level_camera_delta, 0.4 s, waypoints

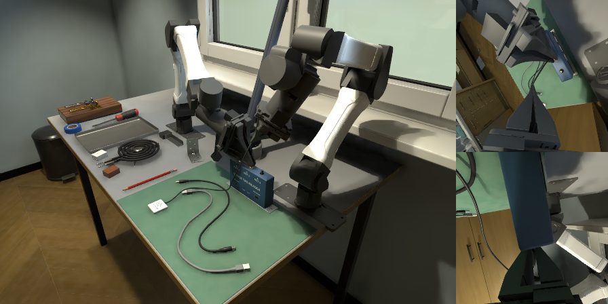R 56 407 663, 72 36 -59, 64 0 77, 8. L 58 314 619, -51 86 3, 85 51 -12, 0. Camera 513, 0 49 87, 100 1 0

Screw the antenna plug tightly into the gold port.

R501500500500569499498 L500500500500500500500
